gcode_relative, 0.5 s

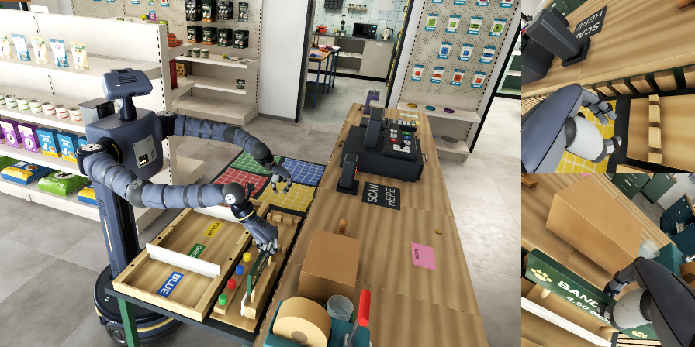R 789 -266 199, 0 0 -100, 100 5 0, 5, tips 16 36 124, 19 57 124, 8 57 125, -10 42 56, -22 42 51. L 690 181 148, 0 0 -100, -82 -57 0, 24, tips 15 -27 124, 24 -66 125, 6 -67 125, -10 -40 66, -21 -39 59. Base. Camera 1049 -1035 929, -31 82 -49, 92 38 5

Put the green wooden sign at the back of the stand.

T1 G91 G1 X-0.4 Y0.1 Z44.1 A0.0 B0.0 C0.0 S0.0
T1 M100 (index) 0.3 1.8 0.9
T2 G91 G1 X0.0 Y0.0 Z0.0 A0.0 B0.0 C0.0 S24.4
